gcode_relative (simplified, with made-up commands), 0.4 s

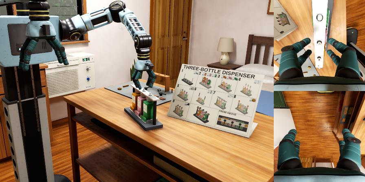R 556 -125 382, 0 0 -100, 0 100 0, 112, tips 19 -66 131, 19 66 131, -19 66 131, -19 -66 131. L 475 404 187, 1 3 -100, -31 -95 -3, 44, tips 18 30 131, 19 -30 131, -19 -30 131, -19 30 131. Base. Camera 1352 -445 548, -70 64 -31, 67 74 1

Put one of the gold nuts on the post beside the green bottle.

T2 G91 G1 X-0.5 Y0.2 Z50.0 A0.0 B0.0 C0.0 S43.8
